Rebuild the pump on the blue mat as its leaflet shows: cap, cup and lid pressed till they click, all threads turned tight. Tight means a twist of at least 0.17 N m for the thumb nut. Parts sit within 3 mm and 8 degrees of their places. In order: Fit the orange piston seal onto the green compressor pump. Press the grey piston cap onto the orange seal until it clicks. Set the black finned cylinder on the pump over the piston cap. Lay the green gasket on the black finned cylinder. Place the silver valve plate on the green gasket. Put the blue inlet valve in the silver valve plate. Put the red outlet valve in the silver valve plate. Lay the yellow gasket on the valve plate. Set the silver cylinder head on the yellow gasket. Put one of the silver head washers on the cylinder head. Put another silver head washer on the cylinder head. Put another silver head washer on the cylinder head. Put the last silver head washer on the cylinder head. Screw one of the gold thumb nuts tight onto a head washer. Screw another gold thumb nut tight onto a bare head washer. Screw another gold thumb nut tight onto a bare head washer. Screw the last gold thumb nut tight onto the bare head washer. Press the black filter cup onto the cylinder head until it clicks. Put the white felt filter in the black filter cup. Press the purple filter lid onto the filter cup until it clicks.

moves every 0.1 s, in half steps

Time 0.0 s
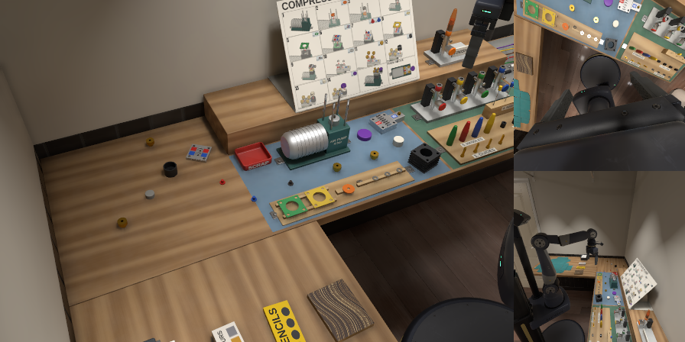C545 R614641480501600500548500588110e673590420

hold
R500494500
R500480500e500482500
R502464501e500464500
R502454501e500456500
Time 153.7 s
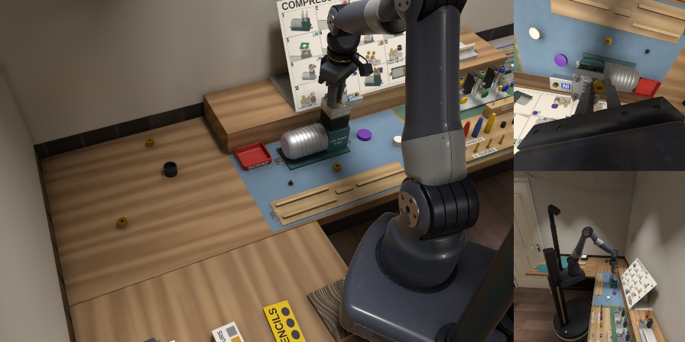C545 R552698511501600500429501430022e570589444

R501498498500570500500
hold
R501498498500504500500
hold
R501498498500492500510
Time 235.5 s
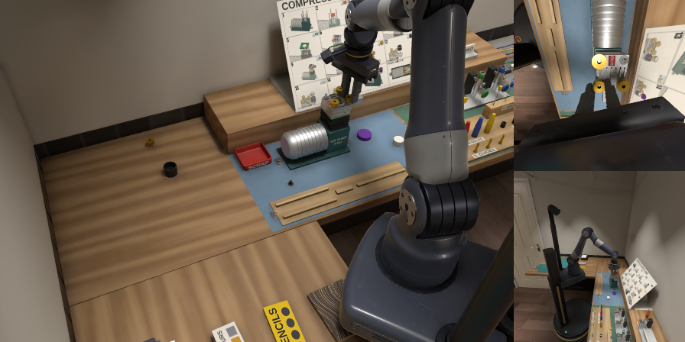C545 R563697515500600500445500583021e574590446

R501498498500620500500
R501498498500622500500
R500498500499620502500
R500498500499620502500
R500498500499620502500
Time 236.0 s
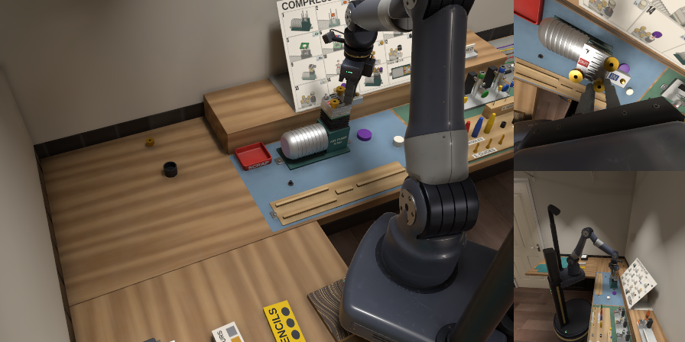C545 R563697514500600500542500591020e574590446

R500498500499620502500
R500498500499620502500
R500498500499620502500
R502498501499620502500
R502498501499620502500
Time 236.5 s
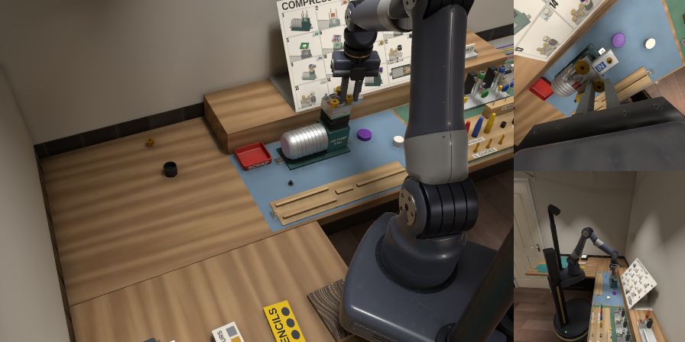C545 R562697514500600500600500490020e574590446

R502498501500620500500
R502498501500620500500
R502498501500620500500
R502498501500620500500
R503498500500620500500
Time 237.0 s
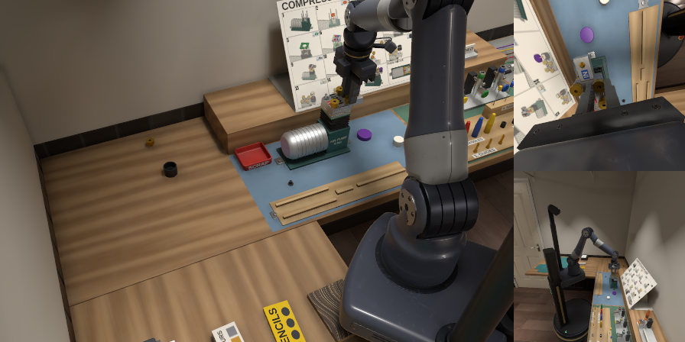C545 R562697514500600500545500411020e574590446

R503498500499620502500
R503498500499620502500
R503498500500622500500
R503498500500620500500
R503498500500620500500
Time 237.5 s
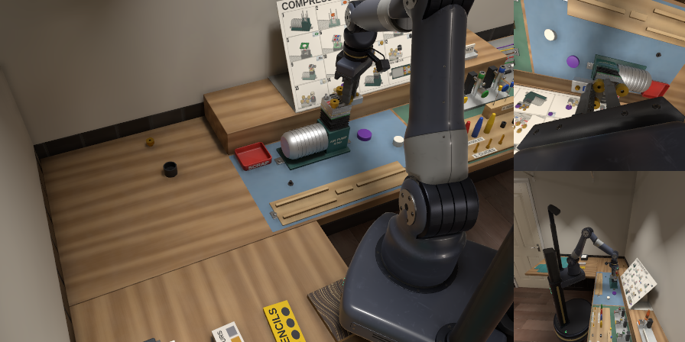C545 R562697515500600501430500428020e574590445

R504498498497612500500
R504498498499570502500
R503498497500526500500
hold
hold
